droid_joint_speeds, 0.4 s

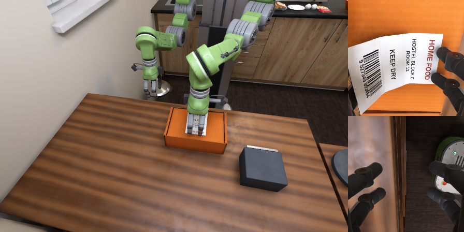R joints 4 -13 63 68 113 156 -79, 487 -222 49, 3 1 -100, -99 -15 -3, 56, tips 18 -36 147, 18 36 147, -18 36 147, -18 -36 147. L joints -16 45 29 30 133 130 -22, 657 33 94, 2 0 -100, 99 15 2, 72, tips 18 44 146, 18 -44 146, -18 -44 147, -18 42 145. Torso joints 689. Base. Camera 1044 100 597, -60 -24 -76, -33 94 -4

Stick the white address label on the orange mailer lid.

[0.00, 0.00, 0.00, 0.00, 0.00, 0.00, 0.00, 0.55, 0.000, 0.000, 0.000, 0.000, 0.000, 0.000, 0.000, 0.000, 0.000, 0.000, 0.000, 0.000, 0.00, 0.00, 0.00, 0.00, 0.00, 0.00, 0.00, 0.43, 0.000, 0.000, 0.000, 0.000, 0.000, 0.000, 0.000, 0.000, 0.000, 0.000, 0.006, 0.001, 0.000, 0.000, 0.000, 0.000]
